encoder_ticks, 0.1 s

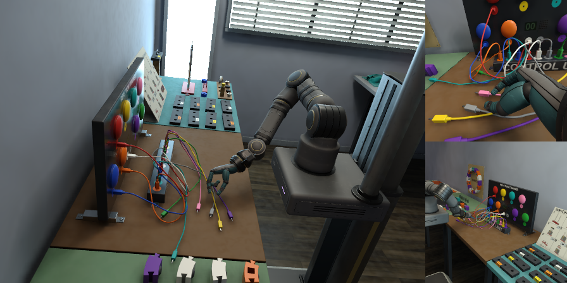R joints 90 78 45 141 -40 -22 -2, 383 40 51, 20 74 -64, 97 -26 0, 8, tips 13 25 104, 13 55 106, 5 37 62. Torso joints 589. Base. Camera 488 941 734, -7 -88 -48, -99 2 12
3071,2933,2558,3647,1589,1800,2020,8,13,25,104,13,55,106,5,37,62,589,0,0,2048

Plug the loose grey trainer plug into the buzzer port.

3071,2943,2544,3647,1574,1806,2014,8,13,25,104,13,55,106,5,37,62,589,0,0,2048
